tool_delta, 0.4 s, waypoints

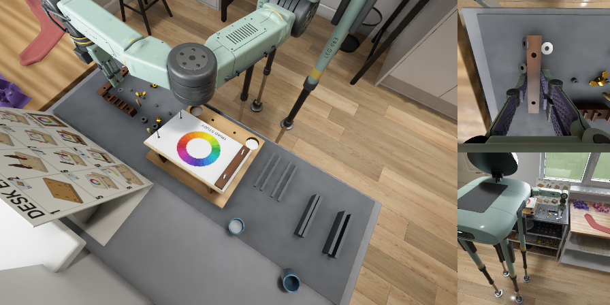R -363 569 499, 0 100 0, 84 0 -54, 23. Base. Camera 1375, 4 92 38, 100 -5 0

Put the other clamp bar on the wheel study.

R500500500501500499477 B500500500
